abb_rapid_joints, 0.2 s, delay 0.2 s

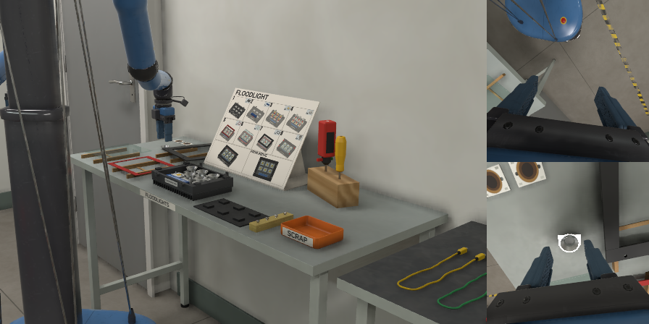R joints -1 23 59 0 -81 -130, 564 -204 54, 0 0 -100, -75 -66 0, 52. L joints -3 -29 137 0 -108 3, 251 209 182, 0 0 -100, 0 100 0, 94. Torso joints 816. Base. Camera -1683 -728 557, 96 9 -26, 9 -100 0
T_ROB_R: MoveAbsJ [-1.4,22.9,58.5,-0.1,-81.3,-129.9], vmax, fine, tool0;
T_ROB_R: g_MoveTo 52.4;
T_ROB_L: MoveAbsJ [-2.6,-28.9,136.5,-0.1,-107.6,2.5], vmax, fine, tool0;
T_ROB_L: g_MoveTo 94.0;
Set_torso [816.1];
Set_base [0.0,0.0,0.0];

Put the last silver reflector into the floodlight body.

T_ROB_R: MoveAbsJ [-1.4,24.5,51.4,-0.1,-75.7,-122.0], vmax, fine, tool0;
T_ROB_L: MoveAbsJ [-2.5,-29.0,136.5,-0.1,-107.5,2.5], vmax, fine, tool0;
Set_base [0.1,0.1,0.0];
